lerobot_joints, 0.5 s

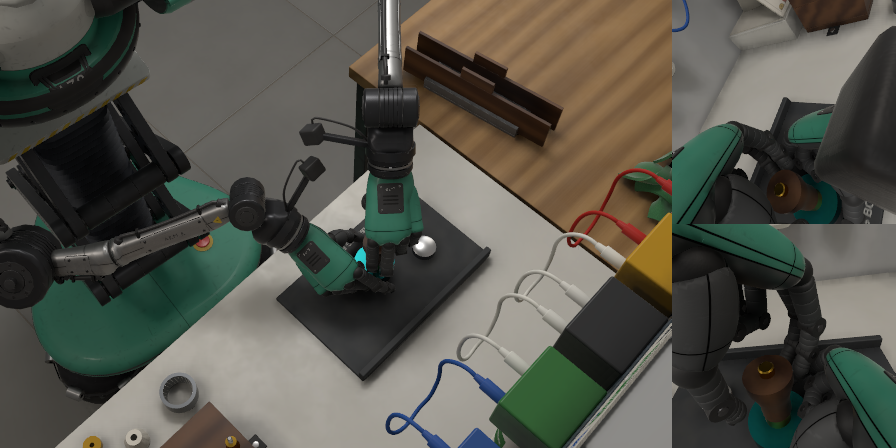R joints 56 0 -61 85 8 -61 95, 561 211 26, 12 67 -73, 98 -19 -1, 55, tips 15 -1 125, 15 94 125, 6 43 74, -10 40 64, -21 39 58. L joints 120 61 -114 103 95 -48 4, 562 214 82, -6 4 -100, -80 59 7, 46, tips 15 -16 124, 24 -78 125, 6 -77 125, -10 -40 65, -21 -39 58. Torso joints 182. Base. Camera 946 -171 1128, -37 30 -88, 63 78 0
{"right_j1.pos": 55.6, "right_j2.pos": 0.2, "right_j3.pos": -61.4, "right_j4.pos": 85.5, "right_j5.pos": 8.2, "right_j6.pos": -61.0, "right_j7.pos": 95.3, "right_grip.pos": 57, "right_thumb_x.pos": 14.9, "right_thumb_y.pos": -0.9, "right_thumb_z.pos": 124.7, "right_index_x.pos": 14.9, "right_index_y.pos": 93.9, "right_index_z.pos": 125.4, "right_middle_x.pos": 6.1, "right_middle_y.pos": 43.4, "right_middle_z.pos": 73.8, "right_ring_x.pos": -9.6, "right_ring_y.pos": 40.0, "right_ring_z.pos": 64.0, "right_little_x.pos": -21.4, "right_little_y.pos": 39.4, "right_little_z.pos": 57.8, "left_j1.pos": 120.0, "left_j2.pos": 61.0, "left_j3.pos": -113.7, "left_j4.pos": 102.8, "left_j5.pos": 94.6, "left_j6.pos": -47.8, "left_j7.pos": 4.2, "left_grip.pos": 48, "left_thumb_x.pos": 15.0, "left_thumb_y.pos": -16.2, "left_thumb_z.pos": 124.3, "left_index_x.pos": 24.0, "left_index_y.pos": -77.7, "left_index_z.pos": 125.2, "left_middle_x.pos": 6.4, "left_middle_y.pos": -77.4, "left_middle_z.pos": 125.3, "left_ring_x.pos": -9.8, "left_ring_y.pos": -39.7, "left_ring_z.pos": 64.7, "left_little_x.pos": -21.0, "left_little_y.pos": -38.8, "left_little_z.pos": 58.3, "t1.pos": 181.8, "forward.pos": 0.0, "left.pos": 0.0, "turn_left.pos": 0.0}

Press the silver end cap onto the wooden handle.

{"right_j1.pos": 56.4, "right_j2.pos": 9.3, "right_j3.pos": -55.5, "right_j4.pos": 102.1, "right_j5.pos": 15.5, "right_j6.pos": -71.1, "right_j7.pos": 91.4, "right_grip.pos": 57, "right_thumb_x.pos": 15.6, "right_thumb_y.pos": -0.8, "right_thumb_z.pos": 124.8, "right_index_x.pos": 14.9, "right_index_y.pos": 94.5, "right_index_z.pos": 125.4, "right_middle_x.pos": 6.1, "right_middle_y.pos": 43.3, "right_middle_z.pos": 73.8, "right_ring_x.pos": -9.7, "right_ring_y.pos": 40.1, "right_ring_z.pos": 65.4, "right_little_x.pos": -21.3, "right_little_y.pos": 39.5, "right_little_z.pos": 58.9, "left_j1.pos": 121.1, "left_j2.pos": 65.6, "left_j3.pos": -113.2, "left_j4.pos": 99.1, "left_j5.pos": 96.7, "left_j6.pos": -47.9, "left_j7.pos": 0.6, "left_grip.pos": 48, "left_thumb_x.pos": 15.3, "left_thumb_y.pos": -16.4, "left_thumb_z.pos": 124.3, "left_index_x.pos": 24.0, "left_index_y.pos": -77.7, "left_index_z.pos": 125.2, "left_middle_x.pos": 5.7, "left_middle_y.pos": -77.3, "left_middle_z.pos": 125.4, "left_ring_x.pos": -9.8, "left_ring_y.pos": -39.7, "left_ring_z.pos": 66.3, "left_little_x.pos": -20.6, "left_little_y.pos": -38.8, "left_little_z.pos": 58.9, "t1.pos": 183.2, "forward.pos": 0.0, "left.pos": -0.1, "turn_left.pos": 0.0}
